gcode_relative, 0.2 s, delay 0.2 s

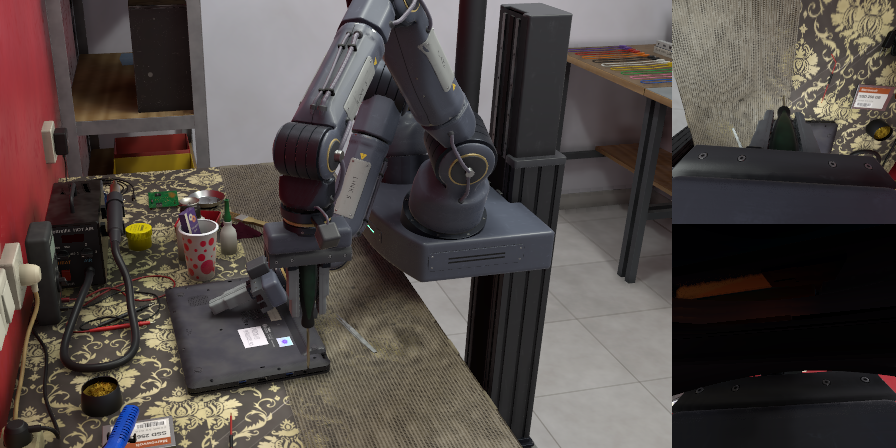R 499 207 39, 91 -7 -40, 7 100 0, 0. L 397 507 194, 0 0 -100, 100 1 0, 26. Base. Camera 588 1452 747, -22 -89 -41, -97 23 1

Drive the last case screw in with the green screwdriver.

T1 G91 G1 X-0.5 Y0.6 Z-0.4 A0.0 B0.0 C0.0 S15.3
T2 G91 G1 X0.0 Y0.0 Z0.0 A0.0 B0.0 C0.0 S0.0
